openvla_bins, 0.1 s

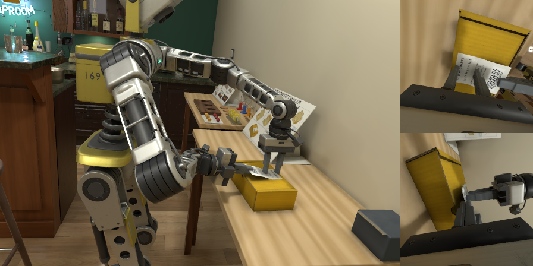R 159 120 931, 90 15 41, 28 -92 -27, 0. L 241 124 952, -11 94 32, -97 -2 -25, 34. Base. Camera 480, 11 -94 -32

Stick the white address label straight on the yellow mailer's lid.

128 127 127 128 128 128 24 128 129 128 128 128 128 79 128 128 128
